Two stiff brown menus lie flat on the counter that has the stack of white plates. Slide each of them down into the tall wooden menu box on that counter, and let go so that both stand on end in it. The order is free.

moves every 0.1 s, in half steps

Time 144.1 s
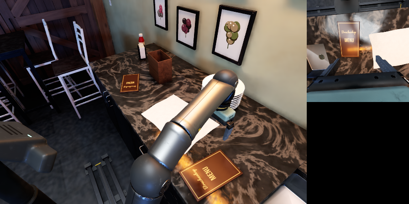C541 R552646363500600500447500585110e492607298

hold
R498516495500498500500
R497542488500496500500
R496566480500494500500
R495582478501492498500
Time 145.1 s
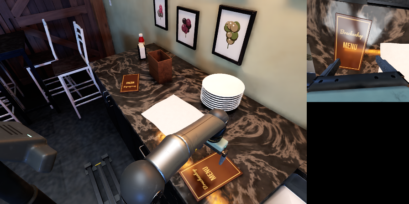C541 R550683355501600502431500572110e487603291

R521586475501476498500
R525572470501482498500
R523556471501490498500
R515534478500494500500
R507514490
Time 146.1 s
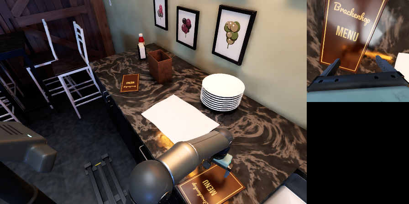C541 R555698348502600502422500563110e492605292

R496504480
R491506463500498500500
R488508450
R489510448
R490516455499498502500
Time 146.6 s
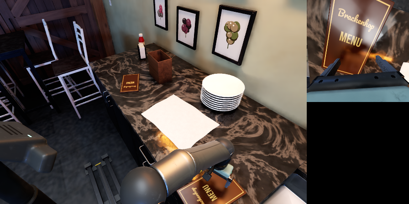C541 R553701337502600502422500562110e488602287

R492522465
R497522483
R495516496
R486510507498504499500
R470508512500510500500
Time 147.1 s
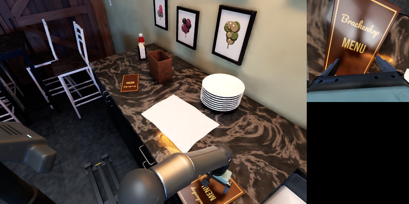C541 R551704334502600502423500563110e487602285

R452508521500516500500
R438510528499520502500
R426508533499524502500
R417508538500528500500
R417510540500528500500
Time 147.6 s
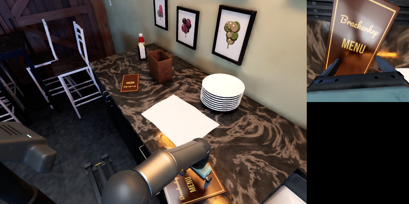C541 R533704342502600502439500579110e480600284

R423510536499524502500
R435510529499520502500
R450508521500516500500
R472508513
R489510504499502502500
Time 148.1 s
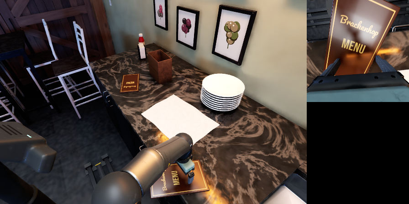C541 R520704348502600501450500587110e475599283

hold
hold
R495496497494492490500
R493482497485484480500
R488474497482480473500
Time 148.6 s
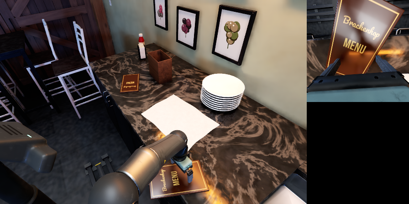C541 R519701347512599495444511582110e474599282

R486472498482480473500
R480472495483482474500
R476474495483480474500
R469476496483480476500
R463478498483482476500
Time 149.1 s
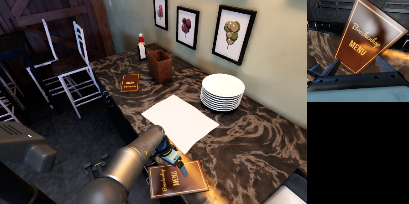C541 R512694346538591484436538566110e468598279

R458480495483482474500
R453482495483480474500
R451484496483480476500
R446488496483480476500
R442492497483480474500
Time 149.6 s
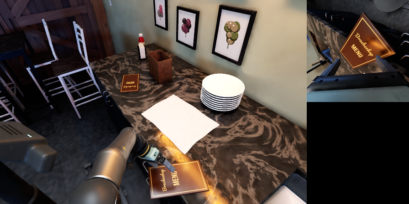C541 R498690345562576481437563546110e465598279

R439494497483482474500
R438498499483482476500
R436502498483482476500
R437508497483480476500
R442514497481480475500
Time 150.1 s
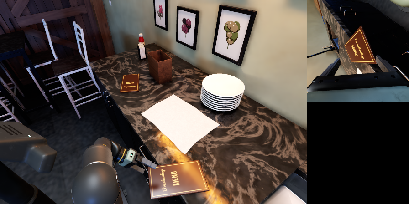C541 R481690344581556484448582524110e463600289

R450520498483482474500
R461528499483482474500
R479536497484482477500
R498538499485484480500
R504524500492490489500
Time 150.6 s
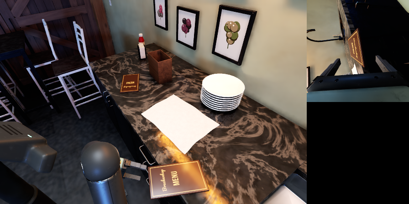C541 R474699344594534492466594504110e458606308

R503510499
R501502498500500500500
hold
R500502500499500497460
R505508498498500486460
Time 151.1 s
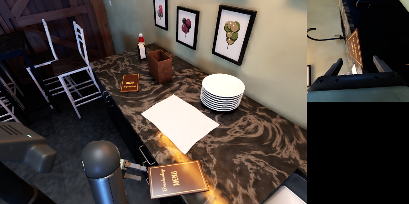C541 R475699343594532492468595503080e458607310

R512516497497500474460
R522522495498500468474
R534520494496500467500
R550518493496498471500e486536549
R562514492499498479500e485522526
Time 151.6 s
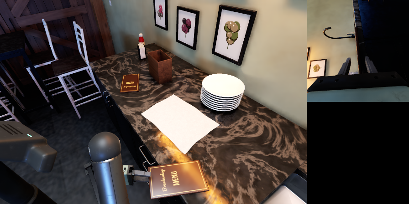C541 R485705342600504492496600500044e454618326

R558506495500500487500e497510512
R546502496
R526500497
hold
hold
hold
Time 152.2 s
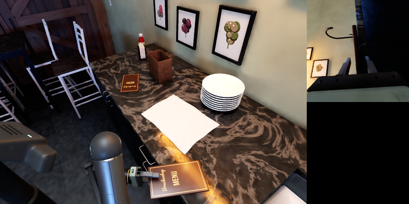C541 R493705341600500492500600500044e455619327

R500500500500500500460
R500500500500500500460
R500500500500500500471
hold
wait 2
R500498500
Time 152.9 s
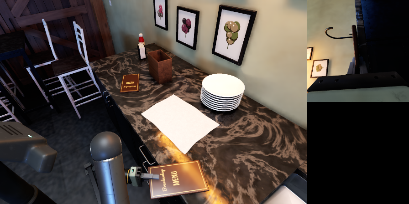C541 R493705341600500492500600500009e455619327

R500490500e499490502
R500476500e498478504
R500466500e498468504
R500456500e501460498
R500448500e502452492
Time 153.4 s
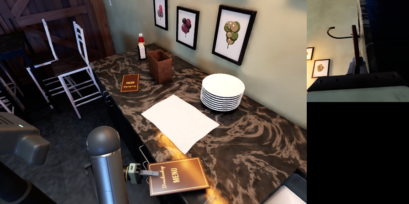C541 R493696341600501492499600500009e455611326

R501450498e501454494
R500456500499500497500e498460499
R500462500e498464504
R500462500e499462502
R500462500e499462502
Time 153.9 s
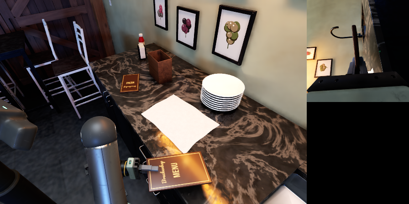C541 R493684341600500492500600500009e455600325

R500460500e500462500
R500462500e501462503
R500462500e501462503
R500460500e499462502
R500460500e499462502
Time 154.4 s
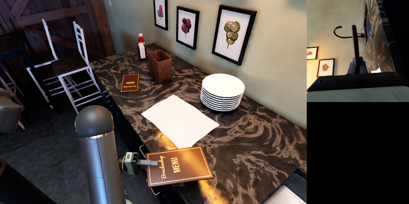C541 R493673341600500492500600500009e455589325

R500462500e499462502
R500462500e499462502
R500462500e499462502
R500462500e499462502
R500466500e499466506
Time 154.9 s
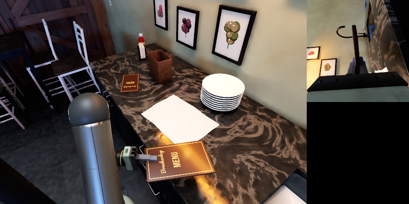C541 R493663341600500492500600500009e455578326

R500476500e498474514
hold
hold
hold
hold
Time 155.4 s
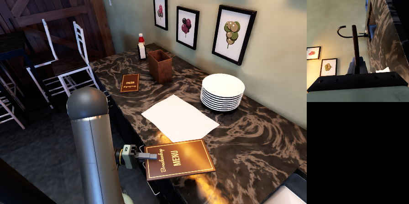C541 R493661341600500492500600500009e455575327

hold
R508488530497496510500
R517478561495492520500
R532466573492490525500
R545456577491490529500
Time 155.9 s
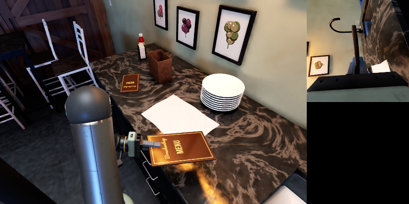C541 R498656354599517497483598495009e460569319

R560448569490490531500
R568444557492488527500
R573440546492488525500
R578438537493490523500
R582438528494492522500
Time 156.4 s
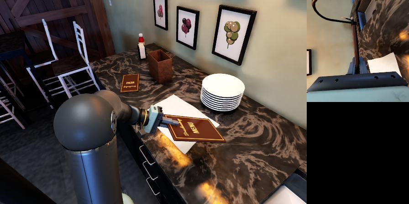C541 R517641368591542504459590484009e468559298

R584438523495492520500
R587438517495492520500
R588438511495494520500
R588440507494494517500
R587442504495492515500
